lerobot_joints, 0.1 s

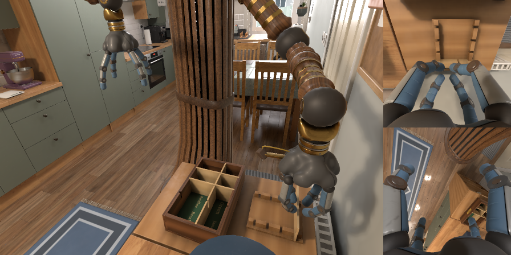R joints 17 92 -112 129 78 -72 24, 405 45 350, 0 0 -100, 0 100 0, 195, tips 0 -110 179, 109 0 179, 0 109 179, -109 0 179. L joints -74 -43 94 81 43 -86 39, 393 755 101, 0 0 -100, -42 -91 0, 25, tips 0 22 178, 22 0 179, 0 -23 179, -23 0 179. Torso joints 702. Base. Camera 865 843 580, -62 -62 -48, -67 74 -8
{"right_j1.pos": 16.6, "right_j2.pos": 92.0, "right_j3.pos": -111.6, "right_j4.pos": 128.6, "right_j5.pos": 77.6, "right_j6.pos": -72.0, "right_j7.pos": 23.7, "right_grip.pos": 100, "right_thumb_x.pos": 0.0, "right_thumb_y.pos": -109.6, "right_thumb_z.pos": 178.9, "right_index_x.pos": 109.4, "right_index_y.pos": 0.0, "right_index_z.pos": 179.0, "right_middle_x.pos": 0.0, "right_middle_y.pos": 109.4, "right_middle_z.pos": 179.0, "right_ring_x.pos": -109.4, "right_ring_y.pos": 0.0, "right_ring_z.pos": 179.0, "left_j1.pos": -73.5, "left_j2.pos": -43.1, "left_j3.pos": 94.1, "left_j4.pos": 80.8, "left_j5.pos": 42.8, "left_j6.pos": -85.8, "left_j7.pos": 39.5, "left_grip.pos": 13, "left_thumb_x.pos": 0.0, "left_thumb_y.pos": 22.3, "left_thumb_z.pos": 178.5, "left_index_x.pos": 22.5, "left_index_y.pos": 0.2, "left_index_z.pos": 179.1, "left_middle_x.pos": 0.1, "left_middle_y.pos": -22.5, "left_middle_z.pos": 178.5, "left_ring_x.pos": -22.6, "left_ring_y.pos": 0.0, "left_ring_z.pos": 178.8, "t1.pos": 701.9, "forward.pos": 0.0, "left.pos": 0.0, "turn_left.pos": 0.0}

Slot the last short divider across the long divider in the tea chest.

{"right_j1.pos": 16.6, "right_j2.pos": 92.0, "right_j3.pos": -111.6, "right_j4.pos": 128.6, "right_j5.pos": 77.6, "right_j6.pos": -72.0, "right_j7.pos": 23.7, "right_grip.pos": 100, "right_thumb_x.pos": 0.0, "right_thumb_y.pos": -109.6, "right_thumb_z.pos": 178.9, "right_index_x.pos": 109.4, "right_index_y.pos": 0.0, "right_index_z.pos": 179.0, "right_middle_x.pos": 0.0, "right_middle_y.pos": 109.4, "right_middle_z.pos": 179.0, "right_ring_x.pos": -109.4, "right_ring_y.pos": 0.0, "right_ring_z.pos": 179.0, "left_j1.pos": -73.6, "left_j2.pos": -42.9, "left_j3.pos": 93.9, "left_j4.pos": 80.3, "left_j5.pos": 42.7, "left_j6.pos": -85.3, "left_j7.pos": 39.3, "left_grip.pos": 13, "left_thumb_x.pos": 0.0, "left_thumb_y.pos": 22.2, "left_thumb_z.pos": 178.4, "left_index_x.pos": 22.1, "left_index_y.pos": -0.1, "left_index_z.pos": 178.8, "left_middle_x.pos": -0.3, "left_middle_y.pos": -22.6, "left_middle_z.pos": 178.2, "left_ring_x.pos": -22.3, "left_ring_y.pos": 0.2, "left_ring_z.pos": 178.5, "t1.pos": 701.8, "forward.pos": -0.1, "left.pos": 0.1, "turn_left.pos": 0.0}
